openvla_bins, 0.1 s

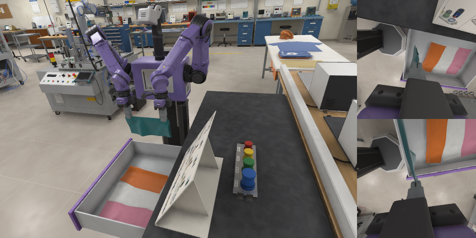R -270 -17 1134, 8 87 49, -28 49 -82, 2. L -76 -1 1079, 7 87 49, -28 49 -83, 2. Base. Camera 1502, -7 -86 -50

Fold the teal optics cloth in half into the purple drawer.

128 128 128 128 128 128 0 128 128 128 128 128 128 0 130 128 128
